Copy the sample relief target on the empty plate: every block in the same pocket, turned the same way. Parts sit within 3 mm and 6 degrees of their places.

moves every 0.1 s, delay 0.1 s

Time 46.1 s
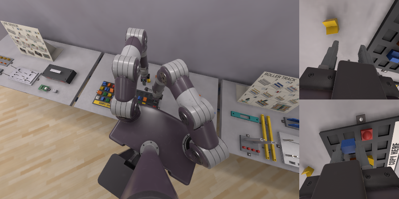C569 R514704323500600500470500404029e523579304 L488705370500600500486500401048e486581351

hold
R501500499 L501499498
R502500498
L501499498
hold
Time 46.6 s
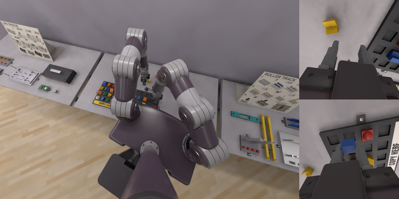C569 R514704323500600500471500404029e523580304 L488706370500600500486500401048e486581350

hold
R499507499
R499516498500499500500
R499520498
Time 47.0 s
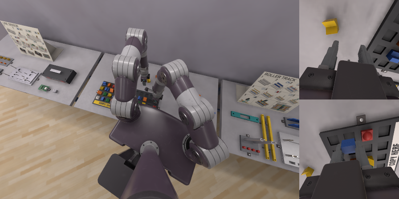C569 R514705323500600500470500404029e523581304 L488706370500600500486500401048e486581350

R500519499
R501515499
R501511499
R500507498
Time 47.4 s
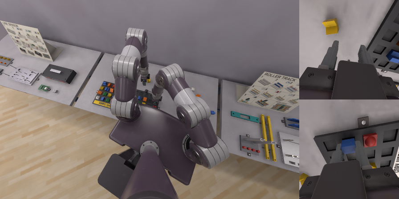C569 R514713323500600500471500404029e522588306 L488706370500600500486500401048e486581350

R500505499
hold
hold
R500500499501500500510
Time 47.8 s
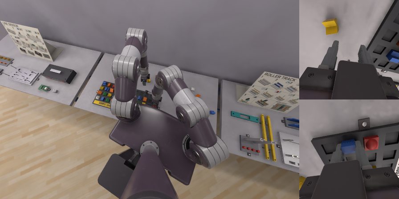C569 R514716323500600500471500404029e521591307 L488706370500600500486500401048e486581350

R500500499501500500508
hold
hold
hold
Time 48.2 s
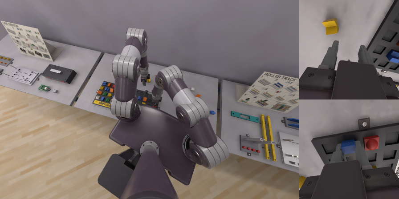C569 R514716323501600500471500404029e521591306 L488706370500600500486500401048e486581351

L501498499
R501499498
R501498498
R501497499
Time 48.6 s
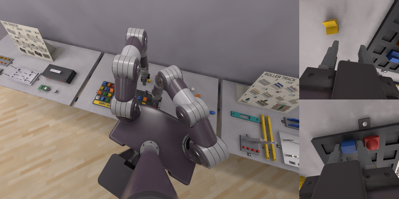C569 R514716323500600500471500404037e521591306 L488705370500600500486500401048e486581350

R500494499
R500490499
R500481498
R502474498
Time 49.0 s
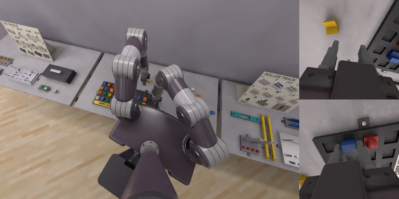C569 R514714323500600500471500404037e521589306 L488705370500600500486500401048e486581350

R509479497500499500500
R520489495
R536496493499499500500
R549498491499498500511
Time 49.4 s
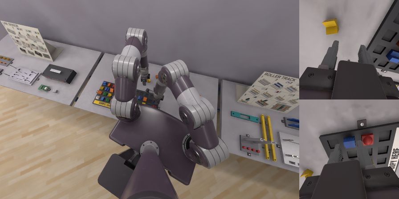C569 R518706322500600501472501404037e525581305 L488705370500600500486500401048e486581351

R555499489
R556499489500498499500
R556499489500498499500
R556499489500498499500
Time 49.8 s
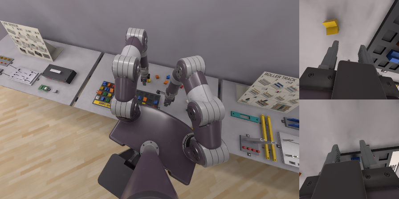C569 R539706318500600500475500403048e541579308 L488705370500600500486500401048e486581350

R556499490500498499500
R556499490500498499500 L501499499
R557499489500498499500 L508499501
R556499488 L517499505
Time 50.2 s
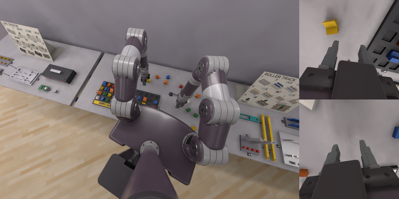C569 R562705314500600500478500403048e562578308 L488705370500600500486500401048e486581350

R556500488500498499500 L532499511
R556500488 L543498516
R556500488500498499500 L549498517
R553500488 L548498517500500499500
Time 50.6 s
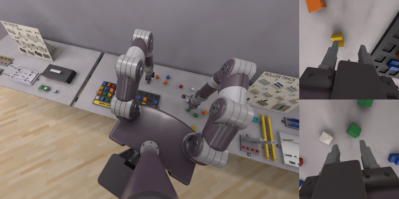C569 R586705309500600500480500402048e583578303 L500706375499600500486500401048e494583350

R538500491500499499500 L535499512
R523499494 L521499507
R516499496500499499500 L513499504
R515499496 L512499505
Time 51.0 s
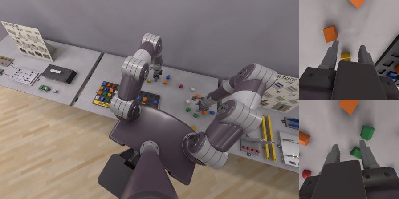C569 R600705306500600500482500402048e595578297 L514705380499600500486499401048e501587349

R515499497 L513499505
R515499497 L514499504
R516499497 L514499504
R527499495500499500500 L524499509
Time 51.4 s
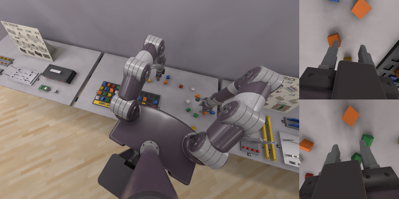C569 R608705304500600500483500402048e600579294 L520705383500600500486500401048e505589349

R543499492500498500500 L537500514
R552500490500498500500 L546500517
R553502489 L547502516
R542504491500499499500 L537505513
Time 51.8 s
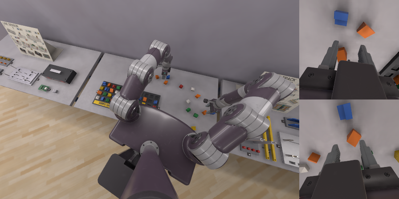C569 R624706301500600500485500401048e609581287 L534706388499600500486499401048e512596348

R527506494500498499500 L523507508
R513504497 L511505504
R503501498
hold
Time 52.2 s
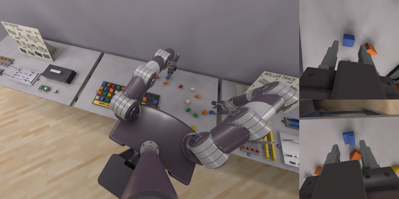C569 R636708299500600500487500401048e615586282 L545708392499600500486499401048e516607347

L499499500
hold
hold
R499499500
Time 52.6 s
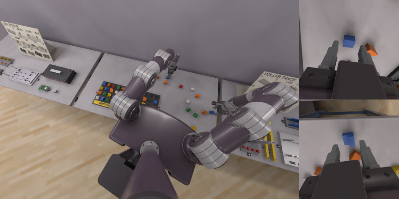C569 R637708299500600500487500401048e615586282 L546708393500600500486500401048e516608347

L498499500
R498498501 L497499500
hold
R498499500
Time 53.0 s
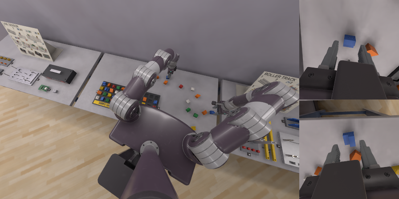C569 R637708299500600500487500401048e615586283 L546708393500600500486500401048e516608347

hold
hold
L497506499
L496513499
L496518499
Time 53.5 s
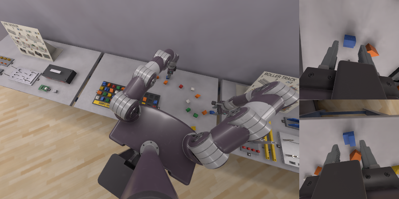C569 R637708299500600500487500401048e615586283 L545710393500600500486500401048e516609347

L497517499
L498513499
L499508499500499499469
L499504499
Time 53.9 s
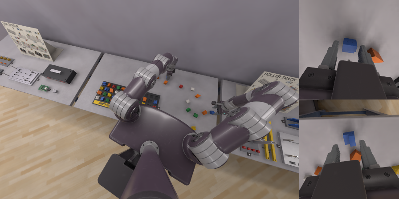C569 R637708299500600500487500401048e615586283 L545717393500600500486500401048e515616347

hold
hold
hold
L498493499
L498484499
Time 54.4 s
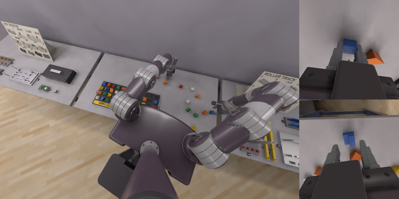C569 R637708299500600500487500401048e615586283 L545717393500600500487500401029e515617347

L499474500
L498470499
L493473495500496501500
L486480492500490501500
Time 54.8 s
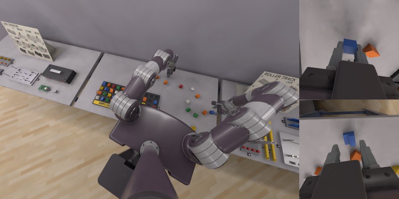C569 R637708299500600500487500401048e615586283 L545709393501600500487500401029e515607347

L475486486499485500500
L465490481499483500500
L461494478499481500500
L460497477499480501500
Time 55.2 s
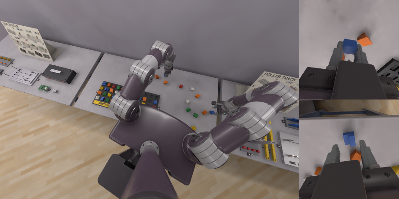C569 R637708299500600500487500401048e615586283 L535703388501600500506500400029e511593347

L460499477499481501500
L460499478500481500500
L460499479500481500500
L460500478499481501500
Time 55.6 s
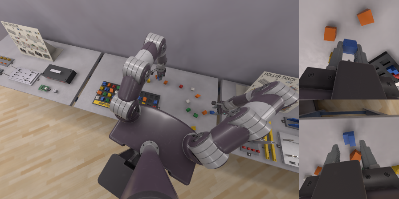C569 R637708299500600500487500401048e615586283 L521702380500600500530500405029e504584347

L461500478499481501500
L461500478500481501500
L461499478500481500500
L460499477499481500500
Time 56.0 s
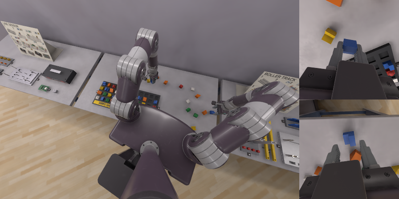C569 R637708299500600500487500401048e615586283 L503702369500600500558500419029e496579347

L460500478499481500500
L461500478500481501500
L461500478500481501500
L461500478500481500500
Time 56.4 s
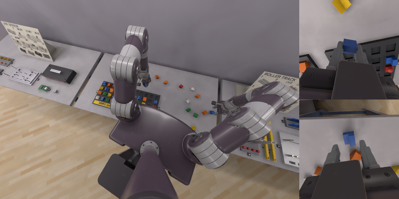C569 R637708299500600500487500401048e615586283 L487702360500600500579500438029e485576347

L461501479500481500500
L464502479499482500500
L473503484499485500500
L483504490500488500500
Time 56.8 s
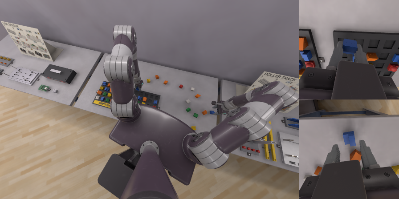C569 R637708299500600500487500401048e615586283 L472702351500600500592500462029e472575346

L492503495
L498500498500498500500
R500499499
hold
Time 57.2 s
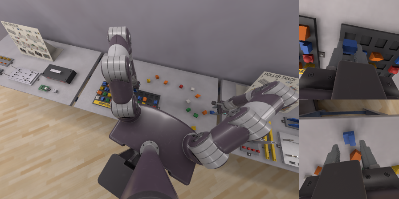C569 R637708299500600500487500401048e615586283 L467704349500600500596500472029e468577347

R500500499 L499501499
R501507498 L499508499
R502515498 L500516499
R501518498500501500500 L500519499
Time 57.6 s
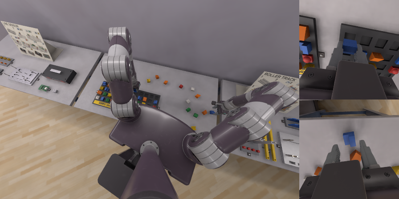C569 R637709299500600500487500401048e616587283 L467705349500600500596499472029e468578347

R501518499 L500519499
R500513499 L500515499
R499508499500500500469 L500510499
R500504499 L499507499
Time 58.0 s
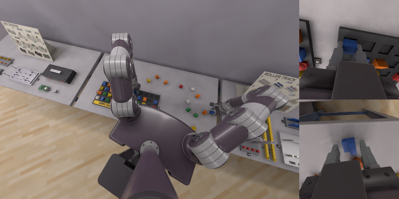C569 R638717299500600500486500401048e617594283 L467713348500600500596499472029e468586349

L499505499
L499503499
hold
hold
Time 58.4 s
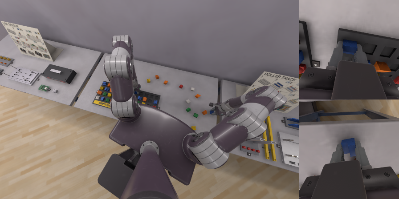C569 R638718299500600500486500401029e617595284 L468716349501600500596499472029e468588350

hold
hold
L500499499500500500500
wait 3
R499493499 L499500499500500500510
R499484499 L499499499500500500508
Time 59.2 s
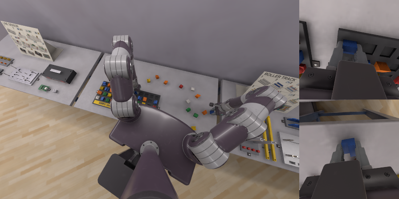C569 R638718299500600500486500401029e617595284 L468715349501600500596499472029e468588350

R499475499
R497470499 L499497499
R490474500500500500500 L499495499
R480481501500501500500 L500491499
